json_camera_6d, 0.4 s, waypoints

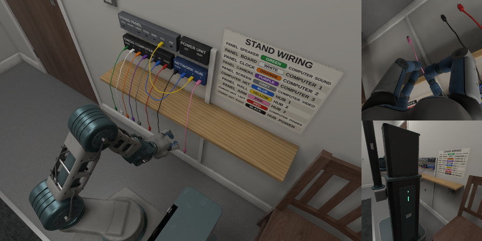R -48 99 1114, 43 -8 90, 16 -97 -16, 16, tips 0 -13 157, 21 0 125, 0 22 158, -22 0 158. Base. Camera 1693, 0 -61 -80
{"arm": {"position": [-0.048, 0.099, 1.114], "rotation": [-0.890, -0.216, 0.402, 0.163, -0.973, -0.164], "gripper": 0.016, "thumb": [0.000, -0.013, 0.157], "index": [0.021, 0.000, 0.125], "middle": [0.000, 0.022, 0.158], "ring": [-0.022, 0.000, 0.158]}, "base": [0.000, 0.000, 0.000]}

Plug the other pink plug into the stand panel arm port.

{"arm": {"position": [-0.018, 0.190, 1.235], "rotation": [-0.852, 0.299, 0.430, -0.303, -0.951, 0.062], "gripper": 0.017, "thumb": [0.000, -0.013, 0.157], "index": [0.021, 0.000, 0.125], "middle": [0.000, 0.022, 0.158], "ring": [-0.022, 0.000, 0.157]}, "base": [0.000, 0.000, 0.000]}
